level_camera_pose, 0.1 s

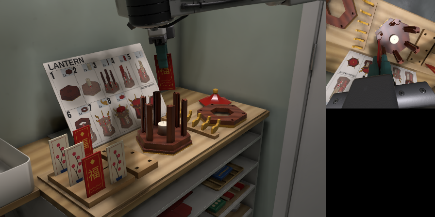R 0 272 1041, 13 99 -3, -20 0 -98, 6. Base. Camera 527, 0 38 93, 100 1 0
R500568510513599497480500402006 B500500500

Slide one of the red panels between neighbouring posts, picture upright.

R500570510513599498480501402000
